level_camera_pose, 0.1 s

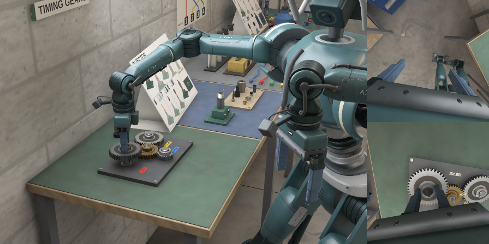R -185 703 1334, -1 100 0, 1 0 100, 35. L 223 502 806, 0 100 0, -29 0 96, 110. Base. Camera 789, 0 42 91, 100 0 0
R454676583499600500501500600035 L556625451500600500471500596110 B500500500

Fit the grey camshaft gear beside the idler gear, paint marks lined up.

R454676584499600500501500600000
